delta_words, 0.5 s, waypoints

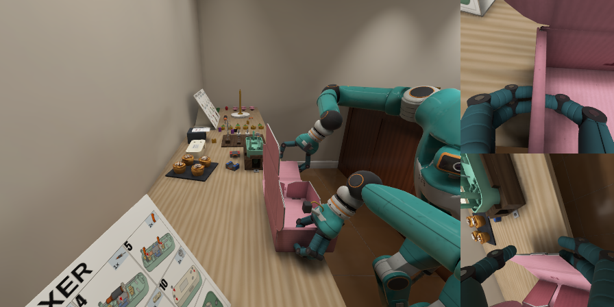R 230 393 784, -55 81 21, 76 59 -29, 61, tips 0 -39 137, 12 38 138, -12 39 139. L 165 462 413, -59 81 1, 1 0 100, 5, tips 0 11 128, 12 -11 130, -12 -11 129. Base. Camera 479, -1 40 92, 100 3 0

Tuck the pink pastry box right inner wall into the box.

R left 12 up 35 near 65 tipnear 5 ccw 8 tipright 17 close 1t500500500i500500500m500498499 L down 9 away 1 tipleft 2 close 5t500497498i500504498m500504499 B500500500
